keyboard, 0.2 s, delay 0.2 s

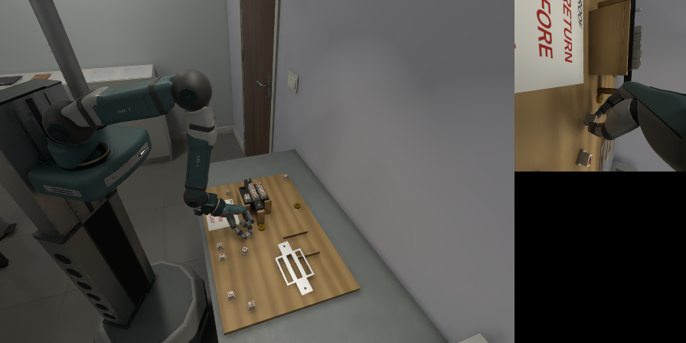R -34 732 586, 44 75 -49, 74 0 67, 5, tips 15 32 125, 15 61 126, 7 43 74. Base. Camera 773, 0 61 79, 100 -1 0

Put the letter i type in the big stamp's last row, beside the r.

> d1 f1 i5 e4 j3 x5
